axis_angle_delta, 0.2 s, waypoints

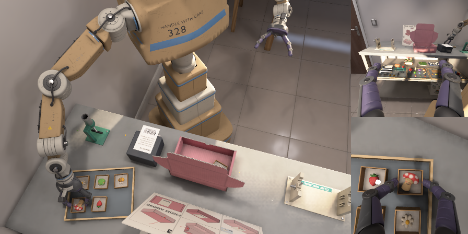R 402 -718 22, 39 -20 -90, -45 -89 0, 50, tips 0 -32 146, 0 35 146. L 273 309 150, 67 -74 -7, -74 -67 8, 126, tips 0 75 146, 0 -74 147. Base. Camera 812 -401 1060, -46 17 -87, 49 87 -9

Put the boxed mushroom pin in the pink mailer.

right position: -0.1 0.0 0.9; rotation: 0.61 0.70 0.36 0.1; gripper: 3.5; thumb: 0.0 1.5 -0.3; index: 0.0 -2.3 -0.6
left position: 0.0 0.0 0.0; rotation: -0.41 -0.91 0.03 0.1
base: 0.0 0.0 0.0
